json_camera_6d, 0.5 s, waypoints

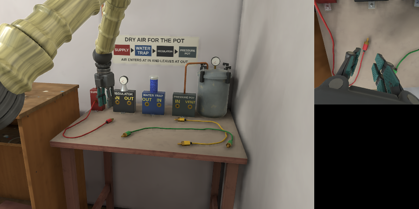R -247 -10 1230, 1 93 36, 88 16 -44, 42. Base. Camera 487, 2 -95 -31
{"arm": {"position": [-0.247, -0.010, 1.230], "rotation": [0.470, -0.322, 0.822, 0.882, 0.157, -0.444], "gripper": 0.042}, "base": [0.000, 0.000, 0.000]}

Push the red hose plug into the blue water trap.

{"arm": {"position": [-0.254, 0.051, 1.257], "rotation": [0.475, -0.330, 0.816, 0.880, 0.161, -0.448], "gripper": 0.042}, "base": [0.000, 0.000, 0.000]}
